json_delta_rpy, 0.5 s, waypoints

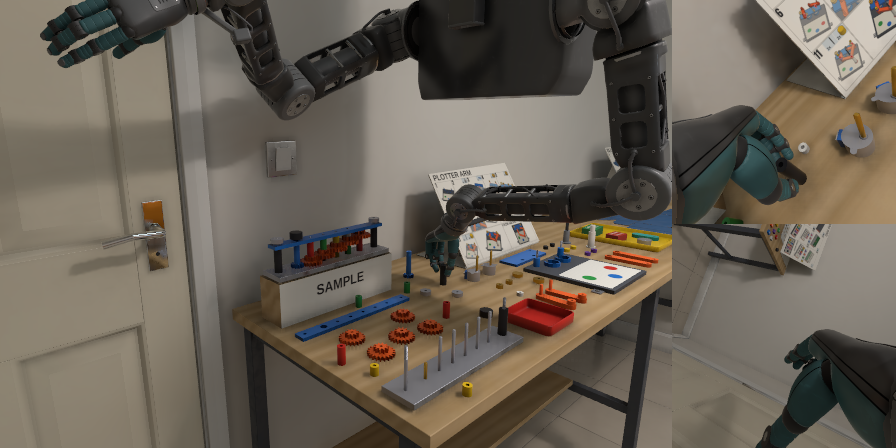R 744 -135 534, 53 -72 -44, 75 64 -15, 96, tips 15 -12 123, 21 106 124, 4 106 125, -13 107 122. L -42 -143 44, 0 0 -100, 33 94 0, 24, tips 15 -27 124, 24 -67 126, 6 -66 125, -10 -40 66. Base. Camera 923 579 451, -62 -75 -23, -77 64 -2

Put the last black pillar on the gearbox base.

{"right": {"position": {"x": 0.1, "y": 0.2, "z": -0.2}}, "left": {"position": {"x": 0.1, "y": 0.0, "z": -0.9}, "grip": 0.00, "thumb": {"thumb_x": 1.0, "thumb_y": -9.3, "thumb_z": -1.4}, "index": {"index_x": -0.3, "index_y": 8.6, "index_z": -1.2}, "middle": {"middle_x": 0.0, "middle_y": 6.8, "middle_z": -1.4}, "ring": {"ring_x": 0.0, "ring_y": 0.0, "ring_z": -1.0}}}
